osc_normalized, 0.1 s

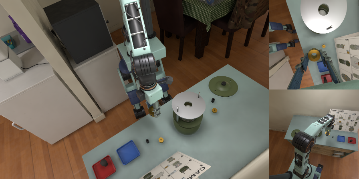R 497 -98 1055, 0 -1 -100, 99 17 0, 45. Base. Camera 878 -192 1706, -63 7 -77, 34 92 -20

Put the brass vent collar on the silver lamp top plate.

[0.020, 0.074, 0.114, 0.000, 0.000, 0.000, 0.49, 0.000, 0.000, 0.000]
